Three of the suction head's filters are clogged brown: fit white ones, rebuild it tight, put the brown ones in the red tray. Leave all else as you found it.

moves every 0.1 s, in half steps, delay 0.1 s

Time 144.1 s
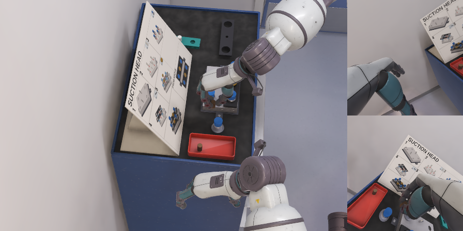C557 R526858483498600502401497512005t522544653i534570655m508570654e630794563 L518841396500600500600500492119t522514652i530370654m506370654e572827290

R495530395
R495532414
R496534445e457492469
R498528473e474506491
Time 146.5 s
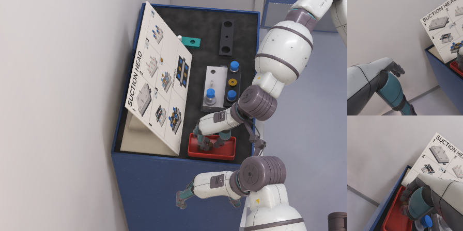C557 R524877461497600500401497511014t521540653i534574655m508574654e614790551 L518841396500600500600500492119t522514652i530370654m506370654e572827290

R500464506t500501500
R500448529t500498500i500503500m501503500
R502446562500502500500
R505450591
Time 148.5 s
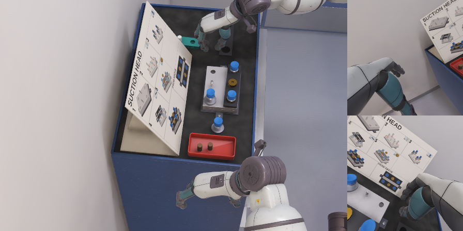C557 R525862556497600500401497511019t521538653i534578655m509578654e660834586 L518841396500600500600500492119t522514652i530370654m506370654e573827290

R424516573
R408514555
R402512542
R417514529
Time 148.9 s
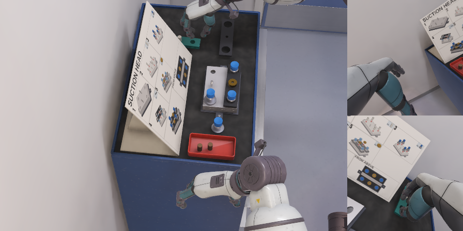C557 R509865571498600500401498511019t521538653i534578655m509578654e647824582 L518841396500600500600500492119t522514652i530370654m506370654e573827290

R443518519
R470516511
R489508503
hold
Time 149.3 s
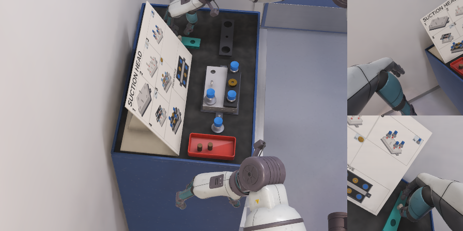C557 R499869575497600500401497512019t521538653i534578655m509578654e640821580 L518841396500600500600500492119t522514652i530370654m506370654e573827290

R499498498
R499498498500500500500
R499508498
R499524498i500499500
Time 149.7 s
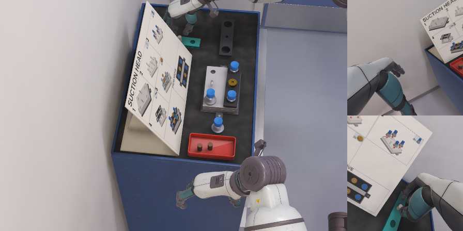C557 R499869575497600500401497512019t521538653i534578655m509578654e640821580 L518841396500600500600500492119t522514652i530370654m506370654e573827290

R499534498t500504500i500495500m500496500
R500534500t500505500i500494500m500495500
R500524500i500494500m500495500
R500512500t500504500i499494500m500495500
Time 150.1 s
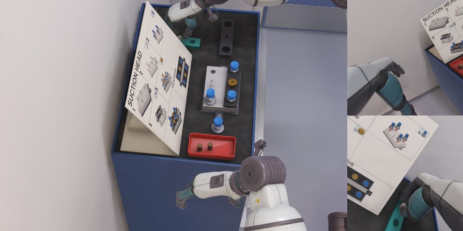C557 R499875574497600500401497512011t522542653i534573655m509574655e640823580 L518841396500600500600500492119t522514652i530370654m506370654e573827290

R500504500t500504500i499494500m500495500
Rt500499500m500500499e501506502
Rt500503499i500498499m500499499
Rt501507498i499497498m500497498
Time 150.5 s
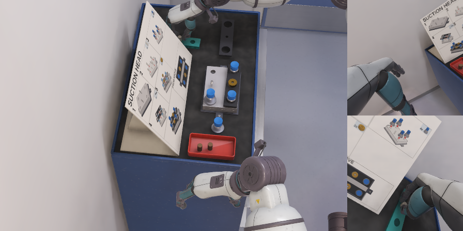C557 R498876574497600500401497512008t521542654i534569656m509572654e640824580 L518841396500600500600500492119t522514652i530370654m506370654e573827290

R500500500t501509497
R502488499t501506498
R502468499t500506498
R513454494i500496499m499496499
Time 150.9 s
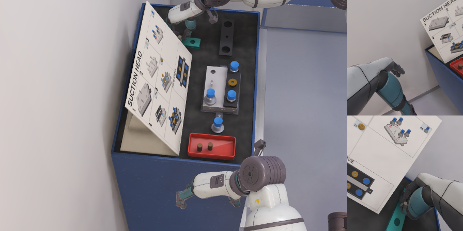C557 R499874574497600500401497512006t522544653i533569655m509572654e641823580 L518841396500600500600500492119t522514652i530370654m506370654e573827290

R533456486
R559470476
R586482468t501507499
R597490454499500498500t501508498i499497499m500496498
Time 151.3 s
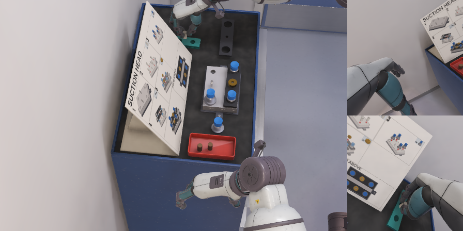C557 R507867571497600500401497512005t521544653i534568655m509572654e651826583 L518841396500600500600500492119t522514652i530370654m506370654e573827290

R595492440t501509498m500495498
R574492419
R549490401e514516504
R528490391
